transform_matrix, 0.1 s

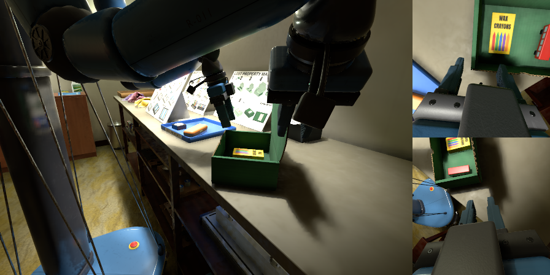R 583 -296 189, 12 60 -79, 98 -20 0, 24. L 509 54 114, 32 -1 -95, -29 -95 -9, 62. Base. Camera 457 -604 272, -3 95 -32, 100 3 0
right matrix: 0.156 0.980 0.123 0.583 0.772 -0.199 0.604 -0.296 0.617 0.001 -0.787 0.189; gripper: 0.024
left matrix: 0.905 -0.286 0.316 0.509 -0.299 -0.954 -0.007 0.054 0.304 -0.088 -0.949 0.114; gripper: 0.062
base: 0.000 0.000 0.000

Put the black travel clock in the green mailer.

right matrix: 0.156 0.980 0.123 0.583 0.772 -0.199 0.604 -0.295 0.616 0.001 -0.788 0.190
left matrix: 0.894 -0.367 0.255 0.471 -0.393 -0.918 0.056 0.101 0.214 -0.150 -0.965 0.112
